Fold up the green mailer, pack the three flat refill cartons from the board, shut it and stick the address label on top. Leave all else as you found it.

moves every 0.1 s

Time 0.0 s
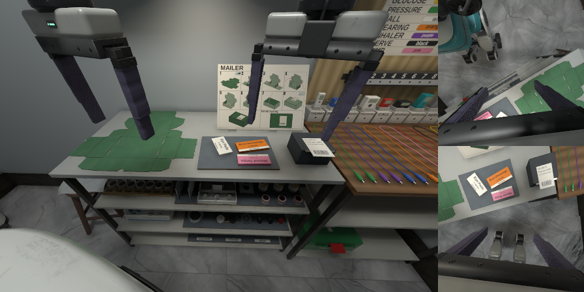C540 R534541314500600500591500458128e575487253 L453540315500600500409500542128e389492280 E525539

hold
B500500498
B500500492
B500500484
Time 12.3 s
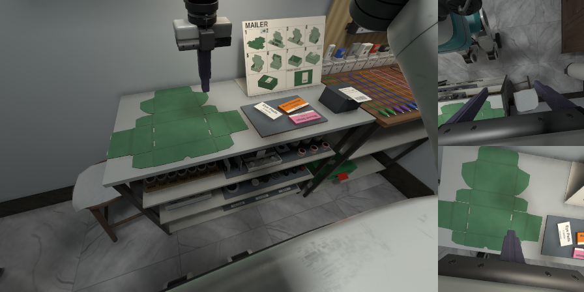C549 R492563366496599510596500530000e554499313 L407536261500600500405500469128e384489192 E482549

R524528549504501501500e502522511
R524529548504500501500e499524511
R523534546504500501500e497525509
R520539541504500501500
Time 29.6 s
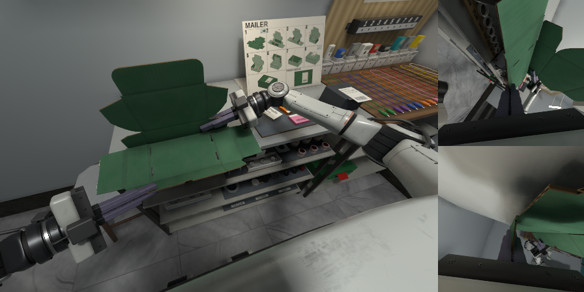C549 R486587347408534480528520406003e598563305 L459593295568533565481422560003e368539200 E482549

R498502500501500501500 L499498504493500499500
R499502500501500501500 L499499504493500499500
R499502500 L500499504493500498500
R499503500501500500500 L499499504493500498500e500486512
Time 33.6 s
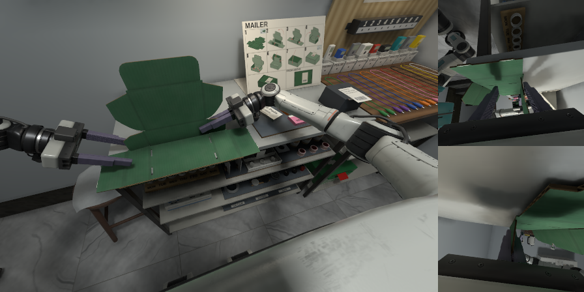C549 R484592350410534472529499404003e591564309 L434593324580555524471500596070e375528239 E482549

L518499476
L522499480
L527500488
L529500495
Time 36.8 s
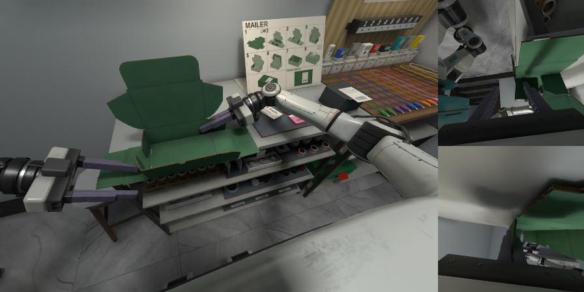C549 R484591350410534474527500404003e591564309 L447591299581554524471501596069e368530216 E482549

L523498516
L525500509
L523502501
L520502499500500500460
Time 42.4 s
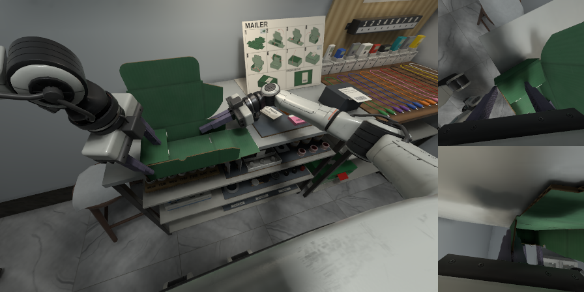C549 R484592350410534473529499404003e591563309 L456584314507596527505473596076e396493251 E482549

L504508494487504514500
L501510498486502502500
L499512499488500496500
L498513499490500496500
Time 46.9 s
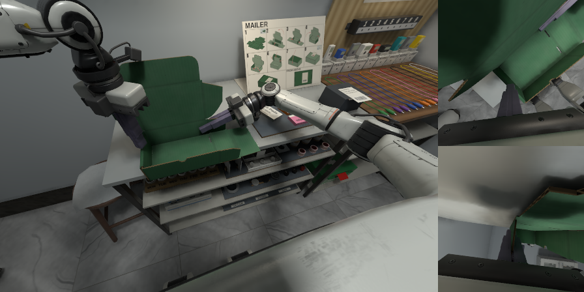C549 R484592350410535473529500404003e591563309 L447579321500600500593500463000e399506263 E482549

L501512500
L500514500
L500514500
L500514499500500500500
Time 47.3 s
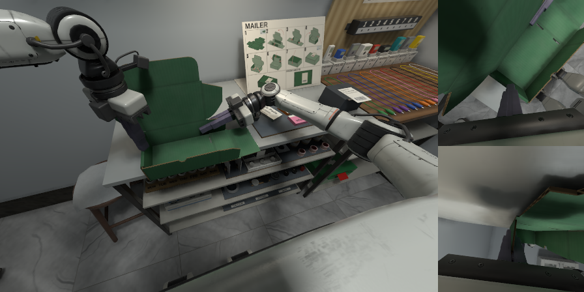C549 R484592350410536474528500404003e591563309 L447582321500600501589500454000e399508264 E482549

hold
hold
hold
L498500498499505500500
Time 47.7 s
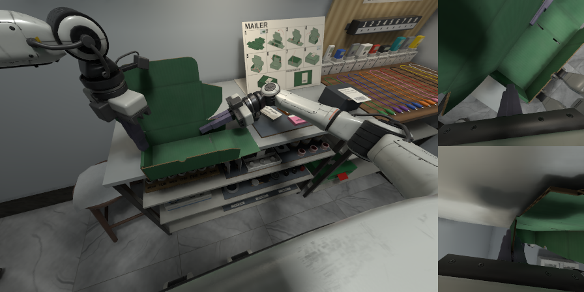C549 R484592350410535474528500404003e591563309 L447582321500600501589501454000e399508264 E482549

L494488498500512498500
L481479497508517490500
L468476495515520481500
L459484498517521476500
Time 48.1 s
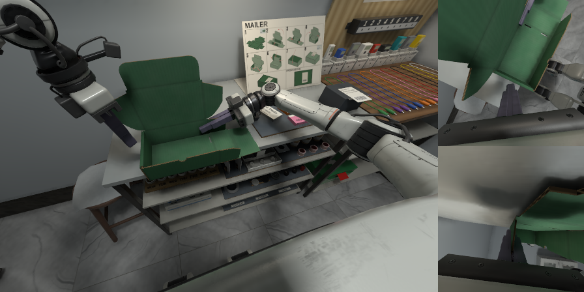C549 R484592350410534473529500404003e591563309 L440575319515598510575495434000e386511252 E482549

L459492504517521476500
L465497515517522476500
L472499525517522477500
L480501532516520479500
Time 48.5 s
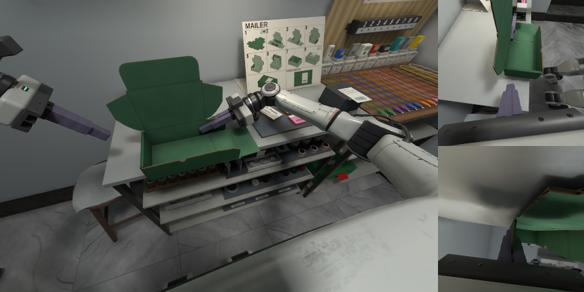C549 R484592350410535473529500404003e591563309 L426573324549584522551492415000e374526237 E482549

L488502535516518480500
L505502531512513485500
L527502523506506493500e512507522
L535499506
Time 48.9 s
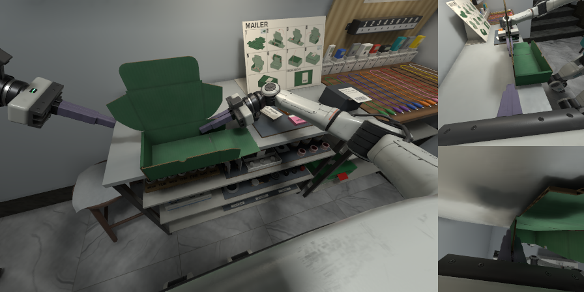C549 R485592350410535473529500404003e591563309 L427574338574563522529499404000e380534248 E482549

L524499484
L515500472
L517500473
L525500480
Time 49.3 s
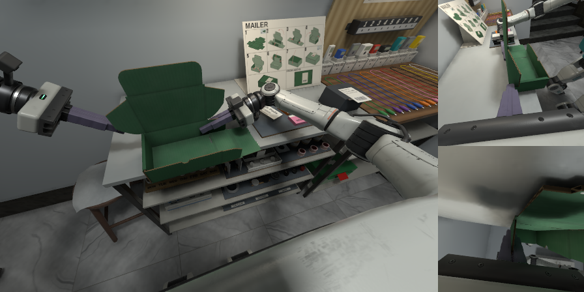C549 R485592350411534471531501405003e590563309 L435573330573564523530500405000e375534240 E482549

L532500488
L532500496
L529499503
L525500511
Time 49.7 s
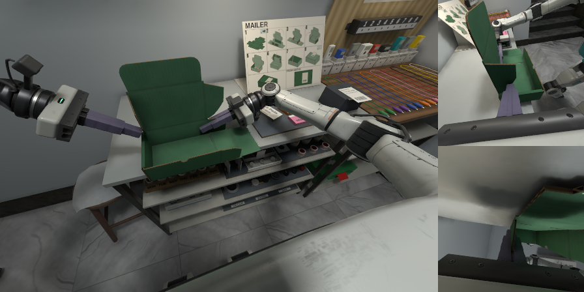C549 R485591350410534472530500405003e591563309 L448573327573564522529500404000e375534241 E482549

Re501500500 L522500518e512496522
R498501500500501499500 L516500524
R499500499 L509499528
L504500523
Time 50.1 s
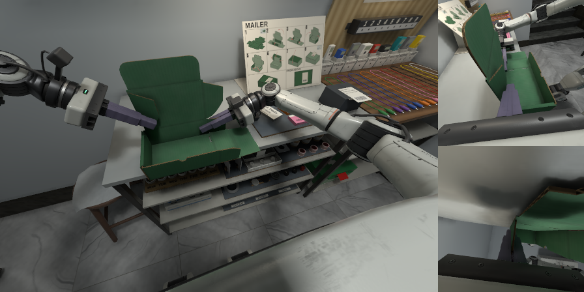C549 R484591350410534473528500404003e591563309 L455573337574564522529499404000e381533251 E482549

L501500512
L492500492
L478500469
L469500453501499499500
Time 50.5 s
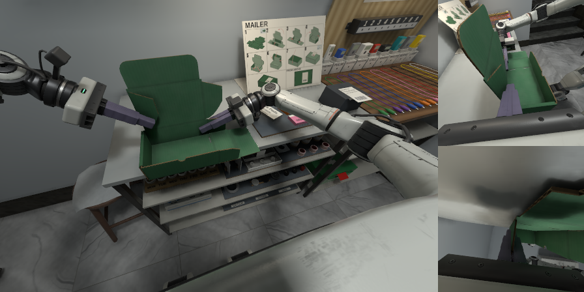C549 R484592350410535473528500404003e591563309 L451573333574564522529500404000e379533247 E482549

L469499448502500496500
L487500448502500493530
L513503450502500490500e486508451
L536508462503501489500e493509469
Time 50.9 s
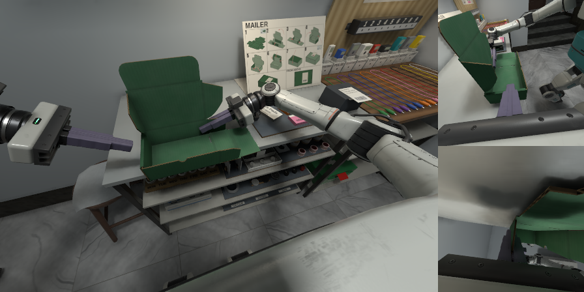C549 R484592350410534473529500404003e591563309 L445573314578558525530500405000e370537224 E482549

L548516481503501489500e500514495
L547521497502501491500e503516511
L538522505
L530521507
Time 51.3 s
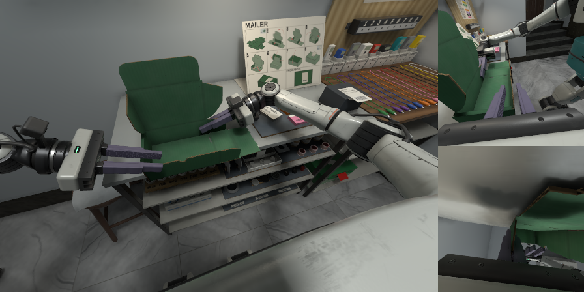C549 R484592350410535473529500404003e591563309 L466581308585545526529500404030e371542226 E482549

L528521508
L522517507500499500470
L510508503
L501502500500500500500
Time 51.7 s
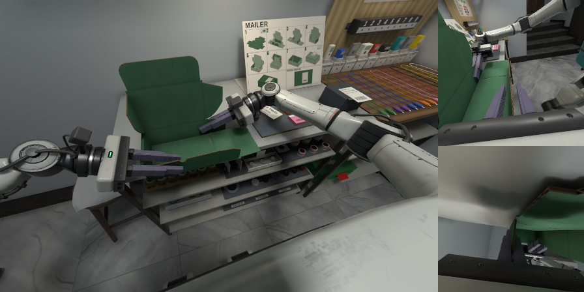C549 R484592350410535473529500404003e591563309 L474588311585545526529500404030e373546233 E482549

hold
hold
hold
hold
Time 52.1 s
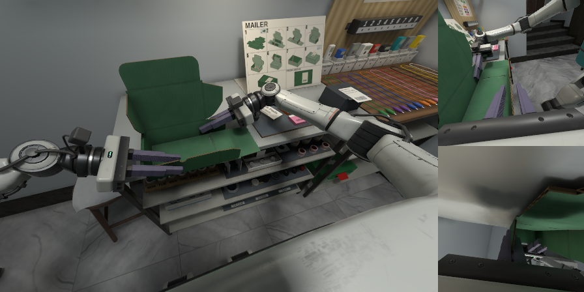C549 R484592350410535473529500404003e591563309 L474588311585545526529500404027e373546233 E482549

hold
hold
hold
hold
hold
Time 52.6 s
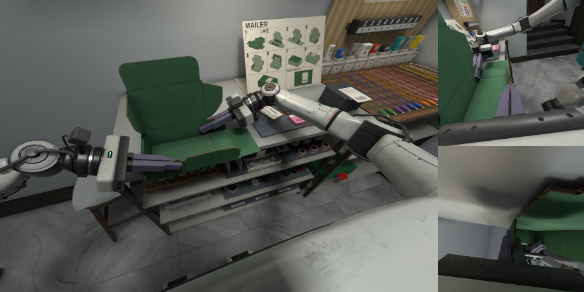C549 R484592350410535473529500404003e591563309 L474588311585545526529500404003e373546233 E482549

R500499501500500500522
hold
hold
L501500499
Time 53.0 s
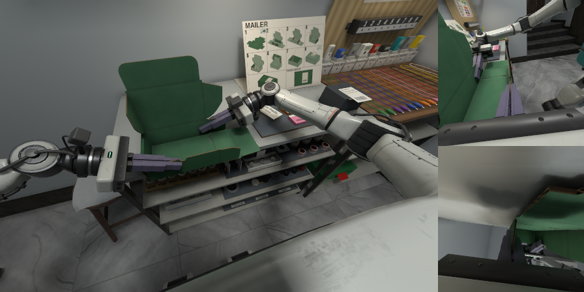C549 R484591350410535473529500404013e591563309 L474588311585545526529500404003e373546233 E482549

hold
hold
R511502498501500499540
R532503495501500496540
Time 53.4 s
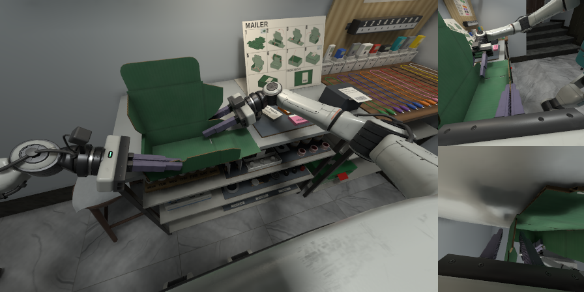C549 R488592349411536473529500404056e592562309 L474588310585545526529500404003e373546233 E482549

R545503495501500496525
R545502499
R533502494
R518499481e523492486
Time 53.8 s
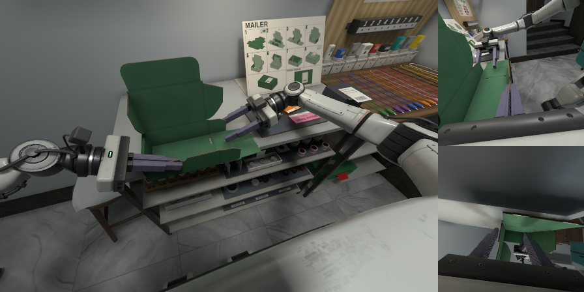C549 R504593347412539474529500404070e604560302 L474588311585545526529500404003e373546233 E482549

R504499471
R496499470
R488500473
R481500478
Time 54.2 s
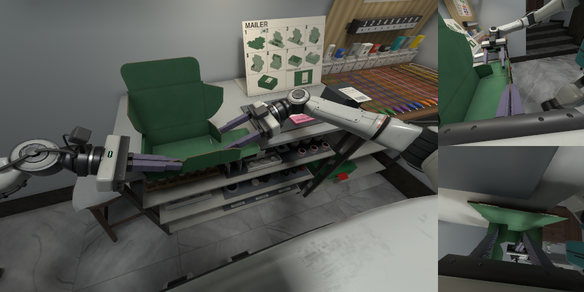C549 R502592335412539474529500404071e611558297 L474588311585545526529500404003e373546233 E482549

R477500484
R475500490 L500500500
R476500497
R477500503
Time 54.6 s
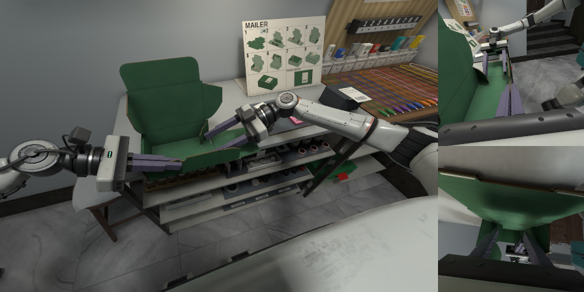C549 R491592332412539473529500404070e608560299 L474588311585545526529500404003e373546233 E482549

R480500509
R483500512
R488500510
hold
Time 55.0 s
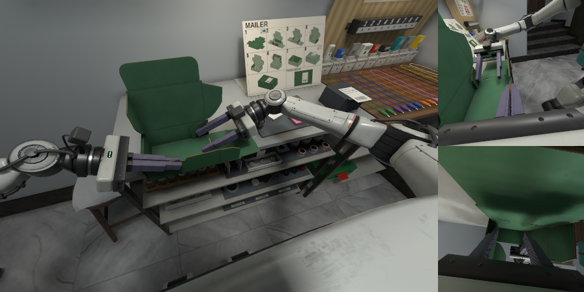C549 R485592336412539473529500404070e601562304 L474588311585545526530500404003e373546233 E482549

R511500501
R534501499
R550501499
R554500500e530486480
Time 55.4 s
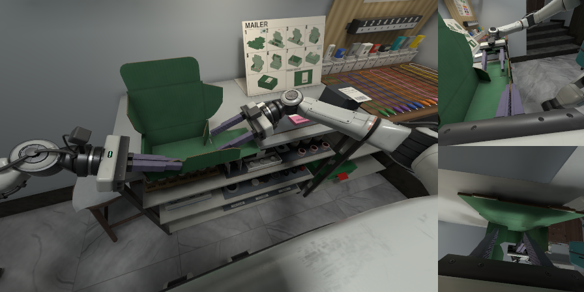C549 R500593335412539474529500404070e608560299 L474588311585545526529500404003e373546233 E482549

R552499497
R550499491
R542500477
R530500463
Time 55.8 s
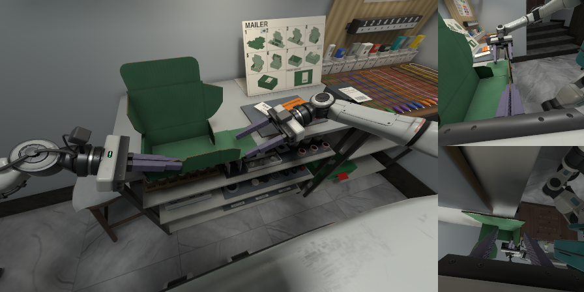C549 R520592329412539474528500404070e621552288 L474588311585545526529500404003e373546233 E482549

R519501453
R512501449
R498501457
R479502475
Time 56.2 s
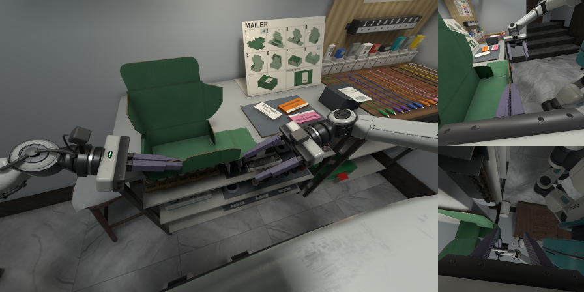C549 R522593310412539474528500404070e630541276 L474588311585545526529500404003e373546233 E482549

R471501498
R476498520
R481497529
R480498525
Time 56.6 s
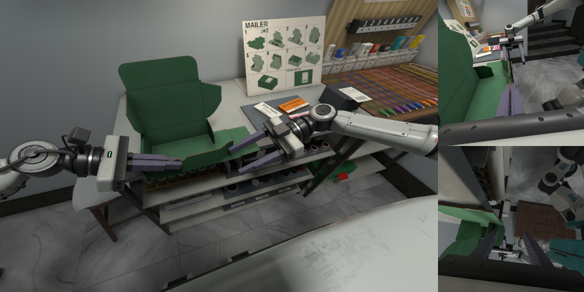C549 R512592317412539473530499404070e625550283 L474588311585545527530500405003e373546233 E482549

R476499516e484512519
R472500509
R472500501
R475500494
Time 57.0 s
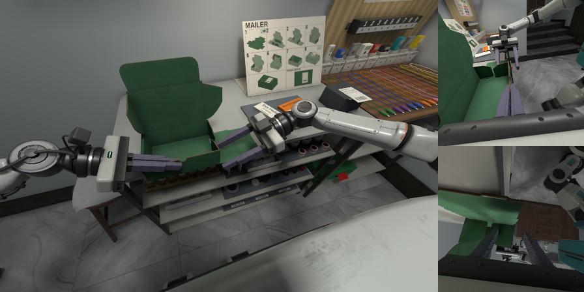C549 R500592320412539473529500404070e618555291 L474588310585546526529500404003e373546233 E482549

R479500488
R483500484
R488500481
R493500480
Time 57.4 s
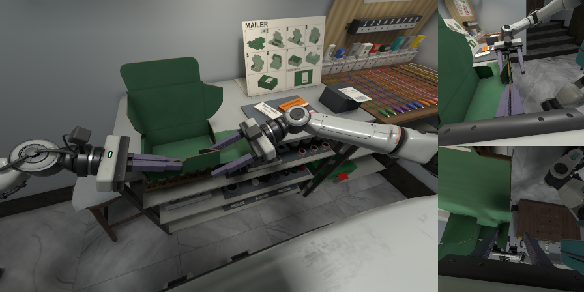C549 R494592313412539473529500404071e617557292 L474588311585545526529500404003e373546233 E482549

R497500485
R499500493
hold
hold
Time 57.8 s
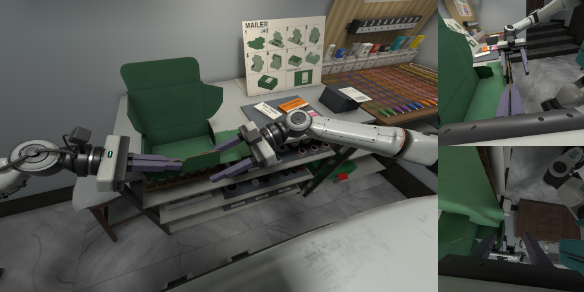C549 R493592310412539474529500404071e618556291 L474588311585545526529500404003e373546233 E482549

R510501521501500499500
R522503538501501498500
R539502529502503498500
R552501508503504498500
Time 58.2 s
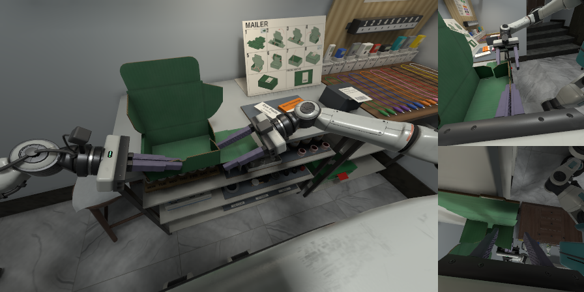C550 R506593320412542477526501403070e620554289 L474588311585545526529500404003e373546233 E482549

R557502490503505498500
R554505481503505497500
R550515481503504497500
R543527488503504497500
